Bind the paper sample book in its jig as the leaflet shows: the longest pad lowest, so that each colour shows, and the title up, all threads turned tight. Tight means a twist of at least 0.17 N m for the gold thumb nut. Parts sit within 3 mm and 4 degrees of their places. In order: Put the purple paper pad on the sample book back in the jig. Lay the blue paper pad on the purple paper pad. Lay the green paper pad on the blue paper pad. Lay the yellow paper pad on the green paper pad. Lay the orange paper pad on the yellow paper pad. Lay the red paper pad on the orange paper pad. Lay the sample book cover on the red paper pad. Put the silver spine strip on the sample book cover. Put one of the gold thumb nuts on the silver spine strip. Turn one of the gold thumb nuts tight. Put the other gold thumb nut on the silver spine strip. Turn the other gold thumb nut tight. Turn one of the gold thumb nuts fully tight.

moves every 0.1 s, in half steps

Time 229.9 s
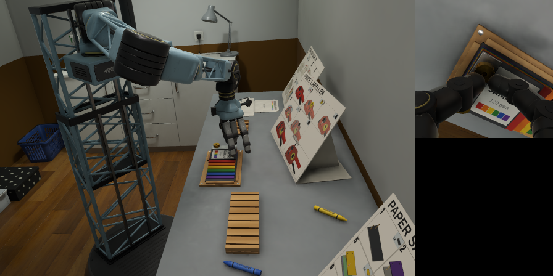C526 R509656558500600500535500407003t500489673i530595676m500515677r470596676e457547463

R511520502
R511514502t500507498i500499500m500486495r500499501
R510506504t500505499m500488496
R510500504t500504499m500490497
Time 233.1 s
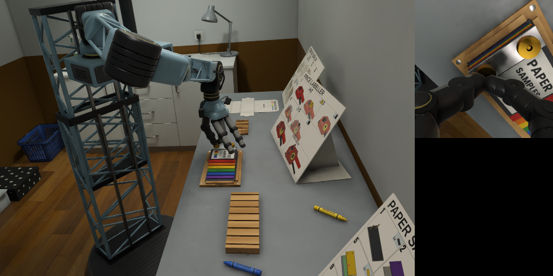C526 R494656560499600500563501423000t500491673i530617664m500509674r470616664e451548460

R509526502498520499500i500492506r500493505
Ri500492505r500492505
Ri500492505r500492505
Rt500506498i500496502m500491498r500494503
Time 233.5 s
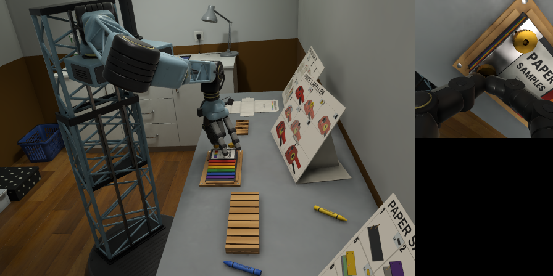C526 R494656560499600500557501418000t500491673i530607671m500509673r470606671e451550460

R509520502t500496501i500505497m500501501r500504498
R509512502t500479503i500514490m500519504r500515490
R507506501t500468503i500517487m500531505r500515489
R504498501t500467503i500512491m500532505
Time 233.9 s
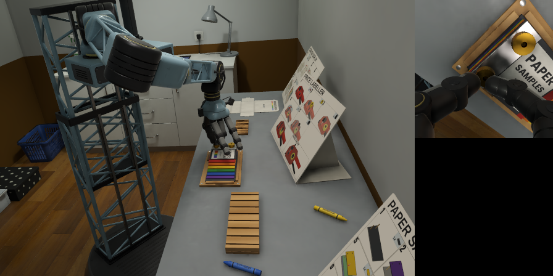C526 R495657560499600500557501418014t500477675i530617663m500514673r470615665e451550460

R503490500i500507494m500534505r500506495
R501480498t500490500m500516501r500505496
R500454500t500497500m500503500e492472493
R497432500i500501499m500497500r500505496e491460495
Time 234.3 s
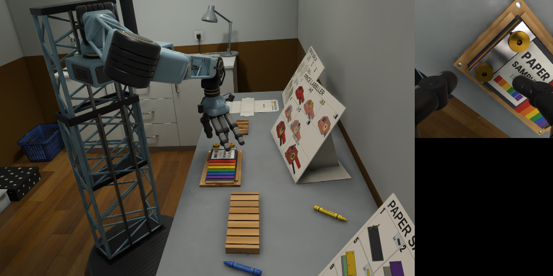C526 R495651560500600500556500417064t500457676i530624657m500544678r470618663e451546460

R486420501r500505496e487446491
R473416503r500505496
R462414504r500504496e474442488
R459422504m500499500r500503497e472448489
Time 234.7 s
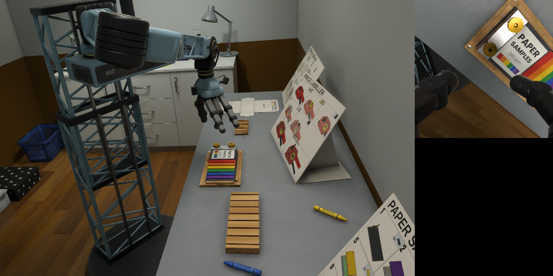C526 R490632561500600500556500417061t500457676i530625657m500541678r470622659e447534458

R473456503
R490488502
hold
hold
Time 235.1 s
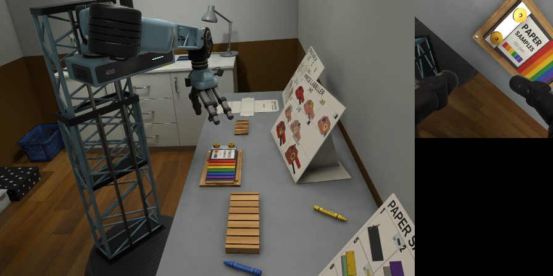C526 R487627561500600500556500417061t500457676i530625657m500541678r470624657e445529458

hold
hold
hold
hold
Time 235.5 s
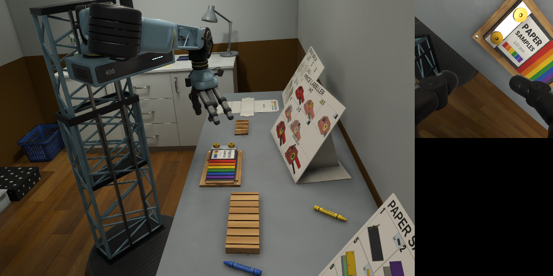C526 R487627561500600500556500417061t500457676i530625657m500541678r470624657e445529458

hold
hold
hold
hold
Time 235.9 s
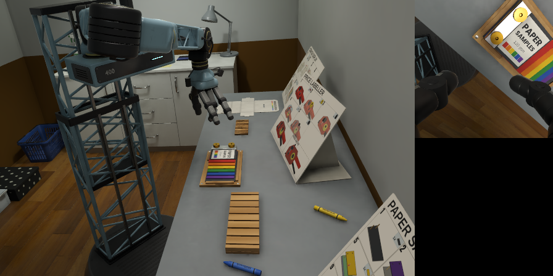C526 R487627561500600500556500417061t500457676i530625657m500541678r470624657e445529458

hold
hold
hold
hold
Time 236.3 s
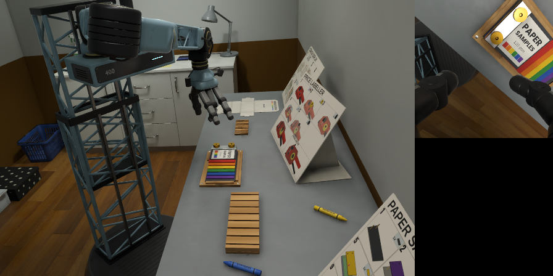C526 R487627561500600500556500417061t500457676i530625657m500541678r470624657e445529458

done
